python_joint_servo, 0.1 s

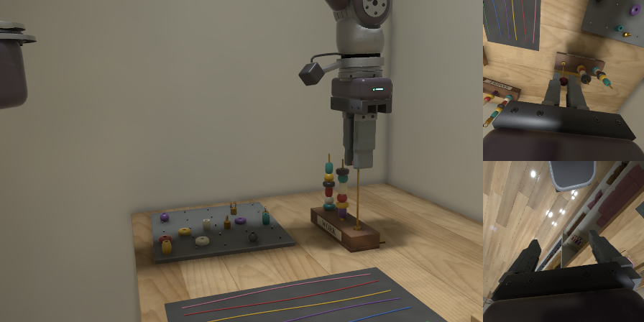R joints -13 7 35 119 0 19 13, 326 -126 221, 0 0 -100, 0 100 0, 94. L joints 45 53 22 61 0 44 -1, 415 543 139, 0 -1 -100, -70 71 0, 17. Torso joints 814. Base. Camera 590 -124 291, -49 85 -21, 87 49 -4
right.servo_j([-0.228, 0.118, 0.619, 2.074, 0.001, 0.331, 0.227])
right.gripper.move(0.094)
left.servo_j([0.785, 0.933, 0.390, 1.063, 0.005, 0.760, -0.009])
left.gripper.move(0.017)
torso.move(0.814)
base.move(0.000, 0.000, 0.000)

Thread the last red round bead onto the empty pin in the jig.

left.servo_j([0.786, 0.943, 0.392, 1.058, 0.005, 0.754, -0.009])
left.gripper.move(0.013)
